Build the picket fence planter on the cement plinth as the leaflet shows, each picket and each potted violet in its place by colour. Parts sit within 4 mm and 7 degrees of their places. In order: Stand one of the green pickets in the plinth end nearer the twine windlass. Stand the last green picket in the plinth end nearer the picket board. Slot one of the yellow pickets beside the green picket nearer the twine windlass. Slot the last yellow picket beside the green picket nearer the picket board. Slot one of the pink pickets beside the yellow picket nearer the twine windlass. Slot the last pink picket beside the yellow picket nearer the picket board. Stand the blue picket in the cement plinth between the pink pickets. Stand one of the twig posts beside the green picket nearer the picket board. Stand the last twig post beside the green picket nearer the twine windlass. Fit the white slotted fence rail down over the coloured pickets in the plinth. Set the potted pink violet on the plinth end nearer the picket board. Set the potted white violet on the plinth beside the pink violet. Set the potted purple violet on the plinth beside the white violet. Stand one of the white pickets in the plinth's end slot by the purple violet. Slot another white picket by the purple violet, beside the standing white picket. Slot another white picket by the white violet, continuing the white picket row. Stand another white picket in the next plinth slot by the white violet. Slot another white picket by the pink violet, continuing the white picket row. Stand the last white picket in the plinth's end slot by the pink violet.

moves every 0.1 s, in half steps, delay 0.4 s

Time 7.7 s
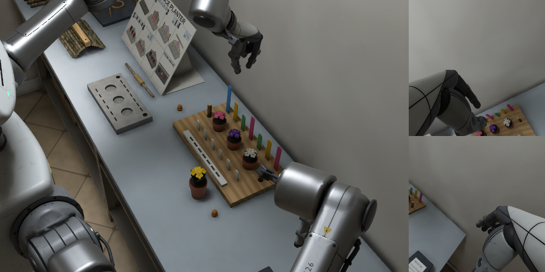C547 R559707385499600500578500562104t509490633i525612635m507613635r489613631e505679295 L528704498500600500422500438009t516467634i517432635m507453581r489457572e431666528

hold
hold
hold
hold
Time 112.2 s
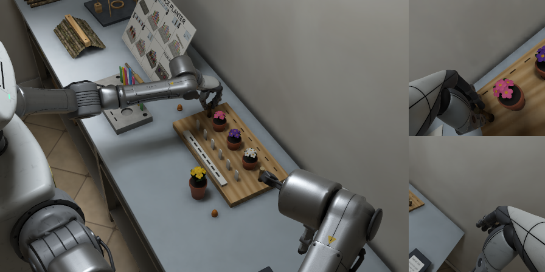C547 R560707383499600500579500562104t509490633i525612635m507613635r489613631e506680291 L509814580496600506414500450008t516463634i525439635m507438635r489456571e412758521

L488448499t501482494m500509496r500500497
L477438500t501482494r500499497
L453440500t501482493r500499497
L427450501t501482493r500499497
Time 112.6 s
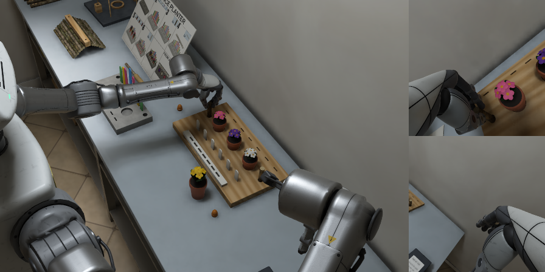C547 R560707383499600500579500562104t509490633i525612635m507613635r489613631e506680291 L509812580497600506414500450006t517462634i526440635m506439635r489456567e412757521

L408470499500500497500t501482493
L398488499t501482494r500499498
L393498500t501482494
L393500500500500500500t501482494r499498499
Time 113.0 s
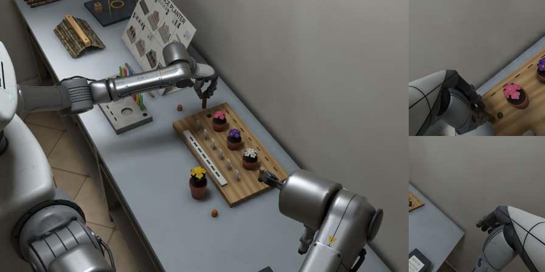C547 R560707383499600500579500562104t509490633i525612635m507613635r489613631e506680291 L502800580497600507414501449006t517462634i526440635m506439635r489455563e405758525

L396502499t501482494
L396502499498498499500t500482493
L396504499t500482493
L401512499500500500500t500482493
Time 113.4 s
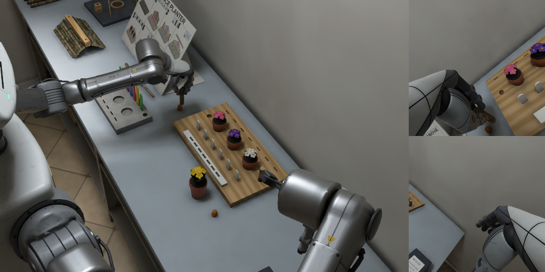C547 R560707383499600500579500562104t509490633i525612635m507613635r489613631e506680291 L481797579499600507414503449006t517462634i526440635m506439635r489454560e384763527

L421532499500500500500t500482494
L446550499t500483494
L471550498t500483494
L490538500t500482494
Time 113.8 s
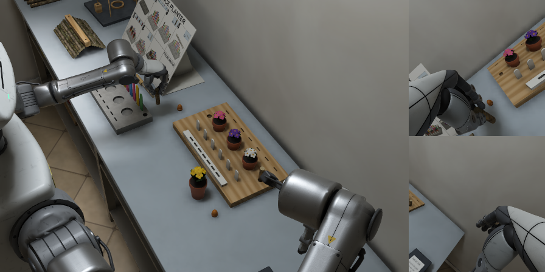C547 R560707383499600500579500562104t509490633i525612635m507613635r489613631e506680291 L459798579500600508414504449006t517462634i526440635m506439635r488453560e362765525

L496520499t500482494
Lt500482494
L498498499t500482493
Lt500482493
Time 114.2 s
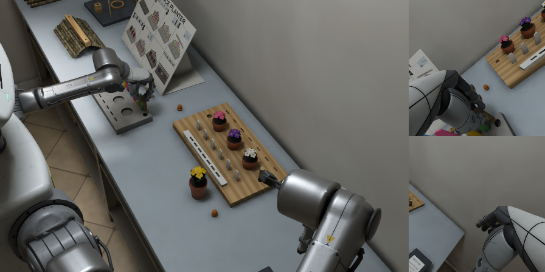C547 R560707383499600500579500562104t509490633i525612635m507613635r489613631e506679291 L450807579500600508414504449006t517462634i526440635m506439635r488453560e352768521

Lt500482493
L499504502497500500500t499483494
L499508502494500501500t499483494
L498510499494498501500t499483494
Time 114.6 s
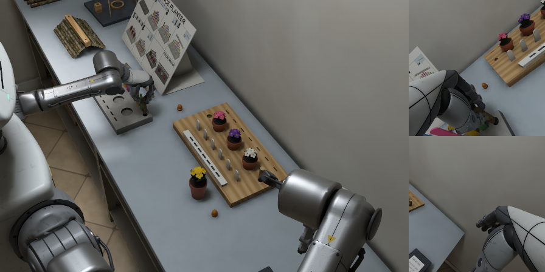C547 R560707383500600500579500562104t509490633i525612635m507613635r489613631e506679291 L449809579500600508414504449006t517462634i526440635m506439635r488453560e351769520

L498510499t499483494
L497508500t499483494
L497508500t499483494
L497510498t499483494
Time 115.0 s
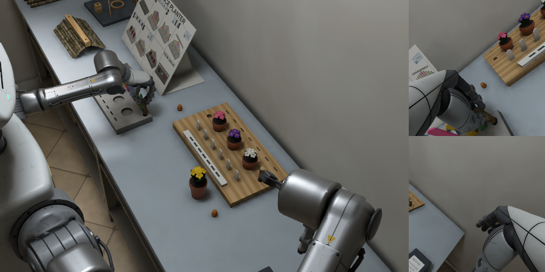C547 R560707383499600500579500562104t509490633i525612635m507613635r489613631e506679291 L450810579499600505414502448006t517462634i526440635m506439635r488453560e352768520

L498510499t499483494
L497510500t499483494
L497508500t499483494
L498508499t499483494
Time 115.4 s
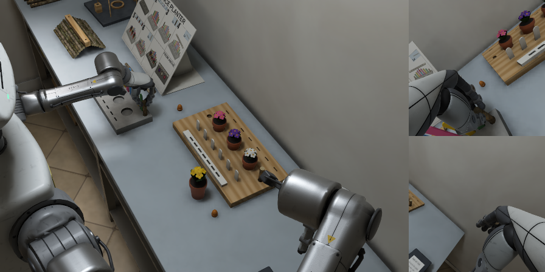C547 R560707383500600500579500562104t509490633i525612635m507613635r489613631e506679291 L450813579499600504415501448006t517462634i526440635m506439635r488453560e353769520

L498510499t499483494
Lt499483494
L498502499t498483494
Lt498483494
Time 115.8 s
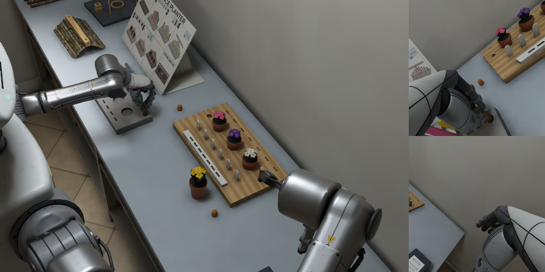C547 R560707383499600500579500562104t509490633i525612635m507613635r489613631e506679291 L450815579499600504415501448006t517462634i526440635m506439635r488453560e353770519

Lt498483494
Lt498483494
Lt499491497i499505498m500504498
L497500500t500499500i500501500m500501500
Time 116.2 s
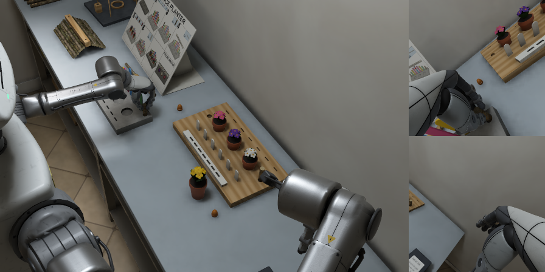C547 R560707383500600500579500562104t509490633i525612635m507613635r489613631e506679291 L450816579499600504415501448006t517462634i526440635m506439635r488453560e353770519

Lt500501500i500499500m500499500
hold
Lt500500499i500499500m500499500
Lt500501500i500499500m500499500
L498490499t499504500i500494500m500495500
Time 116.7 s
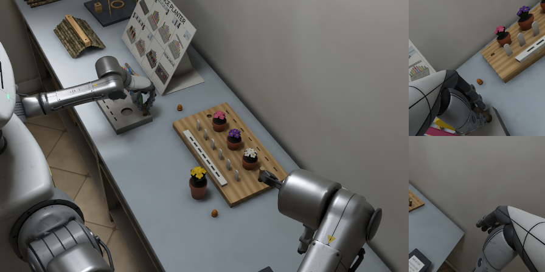C547 R560707383500600500579500562104t509490633i525612635m507613635r489613631e506679291 L450816579499600504415501448008t516463634i526440636m506438635r488453560e353770519

L498474499t499509500i500488499m500490499r500502505
L498456499t498509500i500488500m500489500r501503507
L498446499m500493500r501503507
L510436490t500502500r500501505
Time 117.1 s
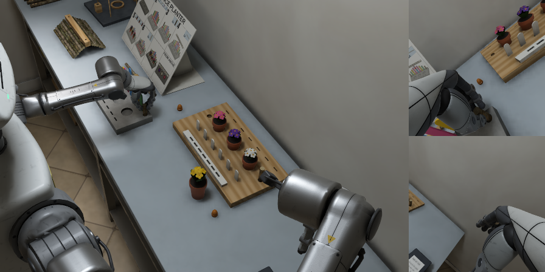C547 R560707383499600500579500562104t509490633i525612635m507613635r489613631e506679291 L450817579499600504415501448011t516464634i526438636m506437635r488453560e353770519

L530426477r500500504
L554434461498502499500r500500503
L575460446
L585482436
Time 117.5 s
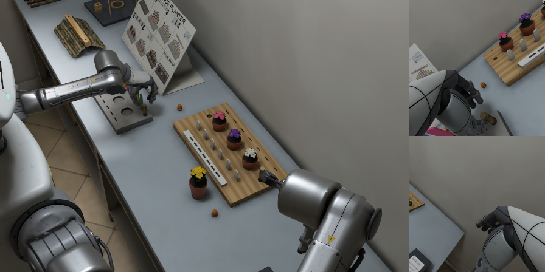C547 R560707383500600500579500562104t509490633i525612635m507613635r489613631e506679291 L450809579499600505415502448032t515474634i526426635m506425635r489456567e352768521

L589492434
L589496434
L589498434497502500500
L586500435
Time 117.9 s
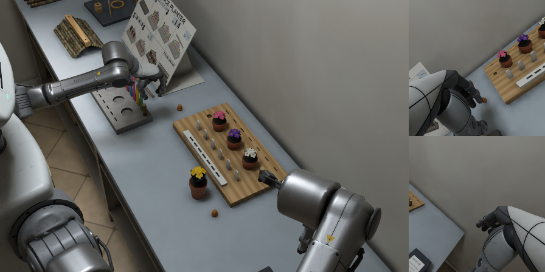C547 R560707383500600500579500562104t509490633i525612635m507613635r489613631e506679291 L461796571500600504414502448033t515474634i526425636m506425635r489456571e360767523

L586498435
L586498435
L588498436498500499500
L588498436e582492474
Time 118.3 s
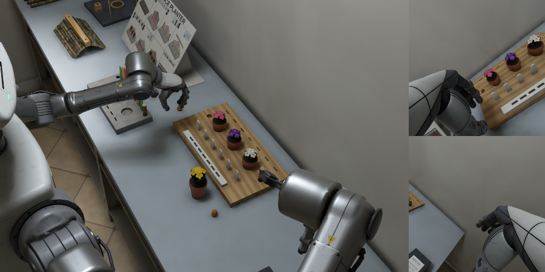C547 R560707383500600500579500562104t509490633i525612635m507613635r489613631e506679291 L480796557499600503414501449033t515474634i526425636m506425635r489456571e377770520

L586498435e580488473
L586498435500502497500
L586498435
L586498435
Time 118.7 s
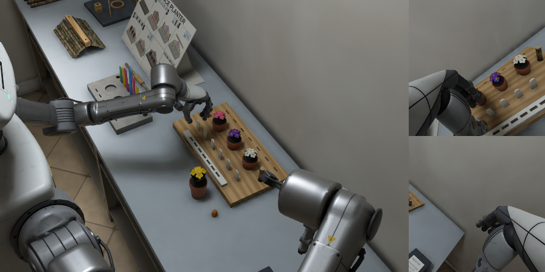C547 R560707383500600500579500562104t509490633i525612635m507613635r489613631e506679291 L500795543499600502414500449033t515474634i526425636m506425635r489456571e395771515

L586498435498500499500e580466473
L588496436e578446493
L587496437e577442490
L579508441e574454468
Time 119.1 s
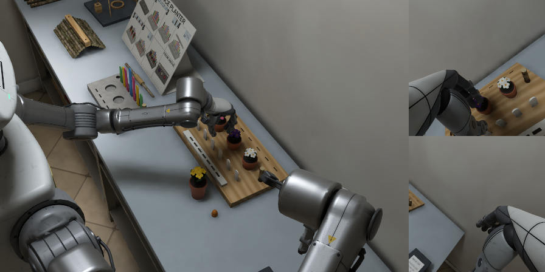C547 R560707383500600500579500562104t509490633i525612635m507613635r489613631e506679291 L520796528499600501414500449033t515474634i526425636m506425635r489456571e413768508

L568526449500502497500
L548540463
L522544481
L504532495
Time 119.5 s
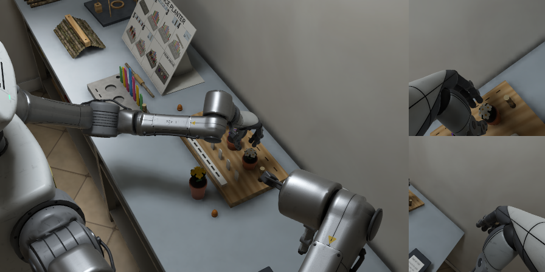C547 R560707383500600500579500562104t509490633i525612635m507613635r489613631e506679291 L540796514499600501414499449033t515474634i526425636m506425635r489456571e430759504

L496514502
hold
L494500501498500499500
hold
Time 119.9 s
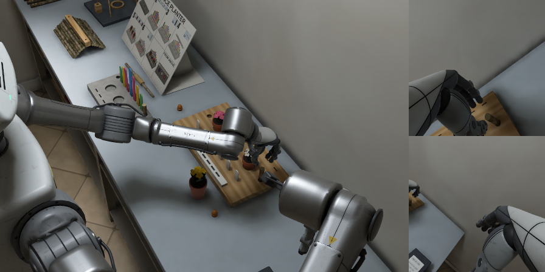C547 R560707382499600500579500562104t509490633i525612635m507613635r489613631e506679291 L551803506499600500413499450033t515474634i526425636m506425635r489456571e440755495

hold
hold
hold
L494496501
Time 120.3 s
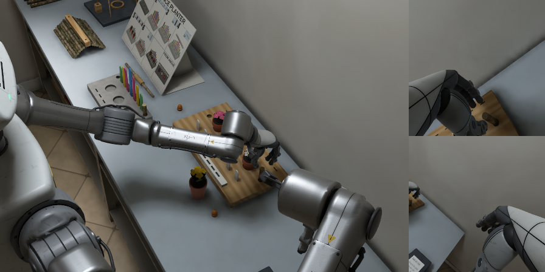C547 R560707383500600500579500562104t509490633i525612635m507613635r489613631e506679291 L551805506500600500413500450033t515474634i526425636m506425635r489456571e440755494

hold
L496498502
hold
hold
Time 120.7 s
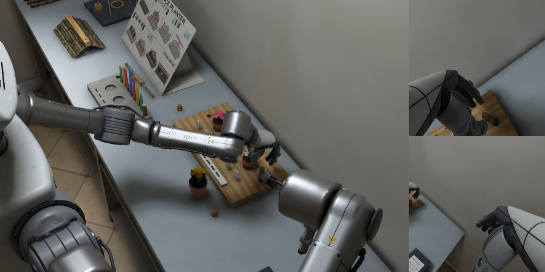C547 R560707383499600500579500562104t509490633i525612635m507613635r489613631e506679291 L551806506500600500413500450033t515474634i526425636m506425635r489456571e439756494

L498518499
L500536497
L497540498
L496530499
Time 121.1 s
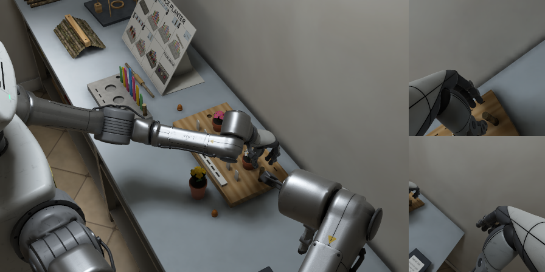C547 R560707383499600500579500562104t509490633i525612635m507613635r489613631e506679291 L551806506500600500413500450033t515474634i526425636m506425635r489456571e439756495

L496516499
hold
hold
hold
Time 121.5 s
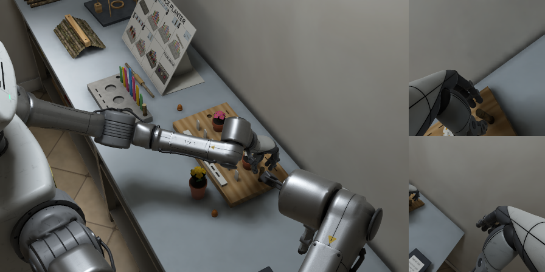C547 R560707383499600500579500562104t509490633i525612635m507613635r489613631e506679291 L551813506499600500413499450033t515474634i526425636m506425635r489456571e440756492

Lt500497500i500504500m500503500
Lt501496500i500506500m500504500
Li500506499m500504500
Lt500497500i500506499m500504500
Lt500497500i500505500m500504500
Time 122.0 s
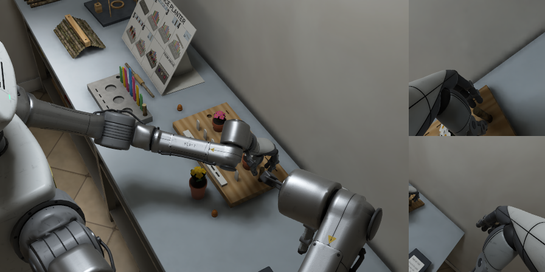C547 R560707383500600500579500562104t509490633i525612635m507613635r489613631e506679291 L551814506500600500413500450033t515474634i526425636m506425635r489456571e440757491

Lt500497500m500504500
Lt500497500i500504500m500504500
Lt501497500i500505500m500504500
Lt501496500i500505500m500505500
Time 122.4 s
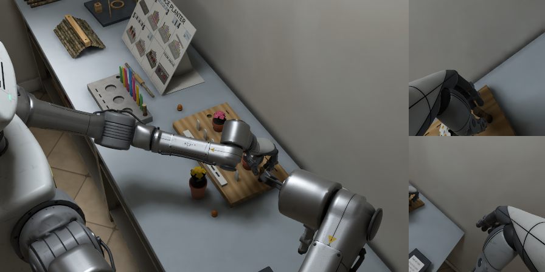C547 R560707383499600500579500562104t509490633i525612635m507613635r489613631e506679291 L551814506500600500413500450022t515469634i526433635m506430635r489456571e440757491

Li499505500m500505500
Lt501496500i499505500m500505500
Lt500497499i499501499m500501499
Lt501489497i499504498m500504498r500500498
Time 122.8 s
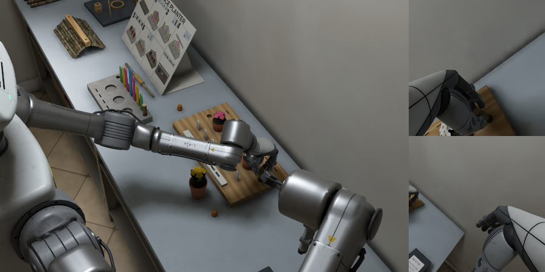C547 R560707383499600500579500562104t509490633i525612635m507613635r489613631e506679291 L551814506500600500413500450012t516466634i526439635m506436635r489456571e440757491

Lt502482494i498507497m500507496r500500497
L497490500t501487496i499506498m500506497r500500497
L497472500t501487496i499507498m500507497r500500497
L494450501t501488496r500500497
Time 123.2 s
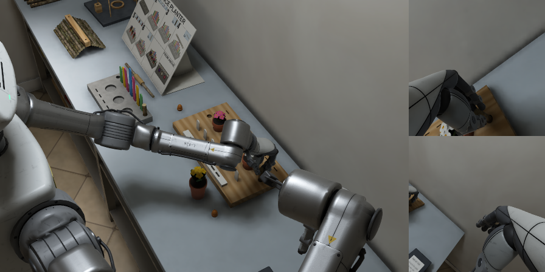C547 R560707383499600500579500562104t509490633i525612635m507613635r489613631e506679291 L551814506500600500413500450009t516465634i525441635m506438635r489456571e440757491

L493430502t501488496r500500497
L488412509t501486496i498507497m499508497r500499497
L482398514t501485495m499509496r500499497e498474539
L471396526t501483494i498508496m499510495r500499497
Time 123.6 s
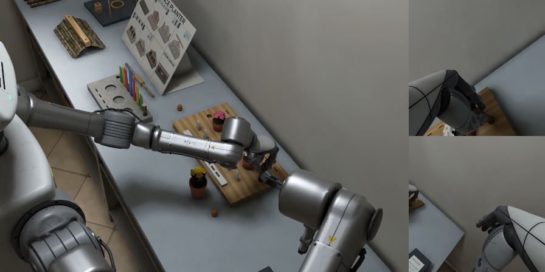C547 R560707383499600500579500562104t509490633i525612635m507613635r489613631e506679291 L551810506500600500413500450007t516463634i526442635m507438635r489456567e440757492

L458402539500500500500t501481493i498509496r500499497e483474557
L445418551t501482494e469480562
L431440563t501482494i497508497r500499499e456490559
L422462571t501483494r500499499e445500557
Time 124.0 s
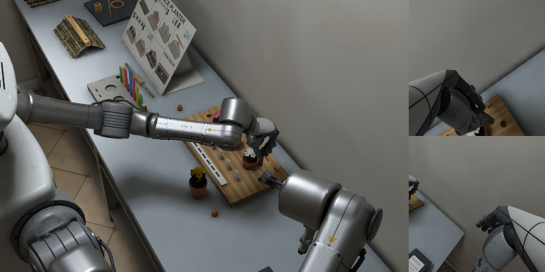C547 R560707383499600500579500562104t509490633i525612635m507613635r489613631e506679291 L549791508501600500413501450006t516463634i526442635m507439635r489455563e438754499

L417482575t501483494e436508552
L415494577t501483494i498508497e431510549
L414498578500498500500t501483494e428508543
L414500578t500483494
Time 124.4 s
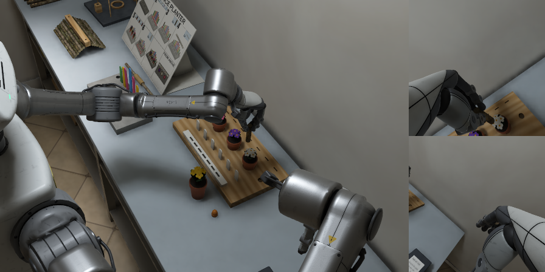C547 R560707383499600500579500562104t509490633i525612635m507613635r489613631e506679291 L536776520501600500413501450005t517462634i526443635m506438635r489454560e430751511

L414500578t500483494
L415498577t500486495i498506497m500509496
L417498578t499489496i499505498m500507496
L417498578t499489496
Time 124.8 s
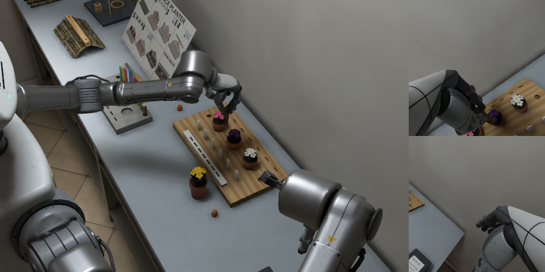C547 R560707383499600500579500562104t509490633i525612635m507613635r489613631e506680291 L519775536502600501414502449005t517462634i526443635m506438635r489454560e414754522

L415500577t499488496m500508496
L415500577t499488496
L415498577501498498500t499486496i498506498
L415498577t500484495i498507498m500510496
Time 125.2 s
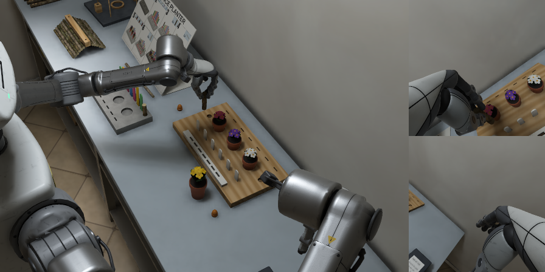C547 R560707383499600500579500562104t509490633i525612635m507613635r489613631e506680291 L501775553501600501414502449006t517462633i526442635m506438635r489454560e397755530

L415498577t500483494i498508497
L415498577t500483494m500512495
L417500575t500482494
L417500575t500482494
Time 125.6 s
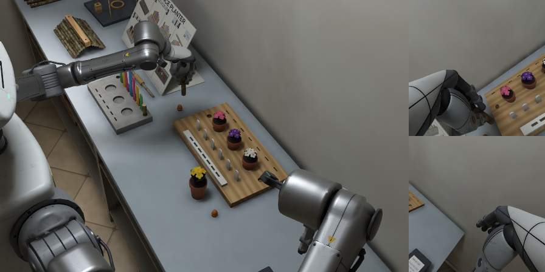C547 R560707383499600500579500562104t509490633i525612635m507613635r489613631e506680291 L484775569502600501414502449005t517462634i526443635m506438635r489454560e381753535

L415498577t500482493
L417498575t500482493
L417498575t500482493
L417500575501498498500t500482494
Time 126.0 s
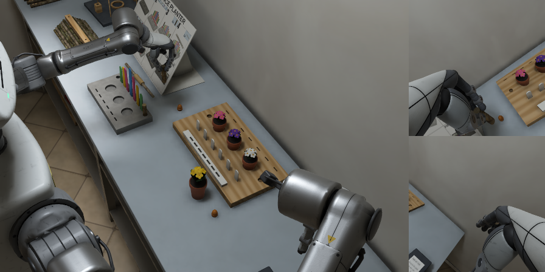C547 R560707383499600500579500562104t509490633i525612635m507613635r489613631e506680291 L466775586502600501414502449005t517462634i526443635m507438636r489454560e367749538

L417498575t500483494
L417500575t500482494m499512494
L418504573t500482494
L420518570t500482494
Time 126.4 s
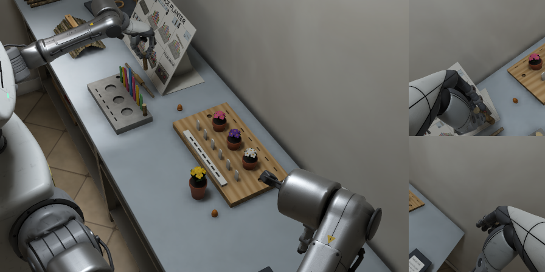C547 R560707383499600500579500562104t509490633i525612635m507613635r489613631e506680291 L448775603502600501414502449005t517461634i526443635m507438636r489454560e356743540

L425536567t500482493
L438560556t500482493
L455582541503500500500t500482494
L469596524t500483494
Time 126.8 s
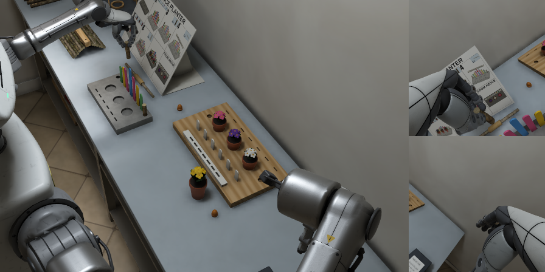C547 R560707383500600500579500562104t509490633i525612635m507613635r489613631e506680291 L431776619503600501414503448005t517462634i526443635m507438636r489454560e350738541

L484600511t500482494
L494588501t500482494
L501566496t500482494
L501538496t500482494
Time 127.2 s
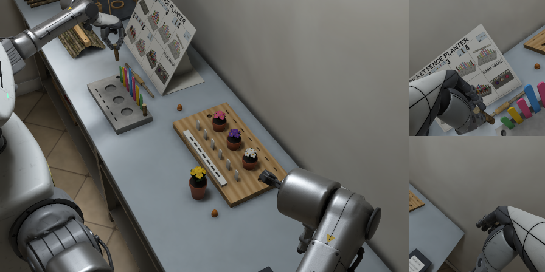C547 R560707383500600500579500562104t509490633i525612635m507613635r489613631e506679291 L419791631504600501414504449005t517462634i526443635m507438636r489454560e353738542

Lt500482494
L500500497t500482494m499513494
L500498497t500482494
Lt500482494
